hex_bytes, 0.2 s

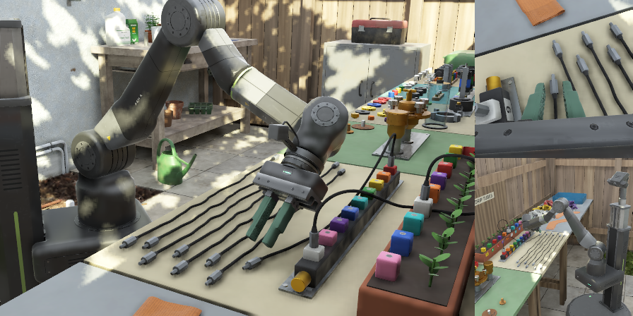R 44 357 777, -49 71 -51, -72 0 69, 24. Base. Camera 405, 0 28 96, 100 -1 0

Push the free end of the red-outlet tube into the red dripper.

7E8802834800800800C85800800800
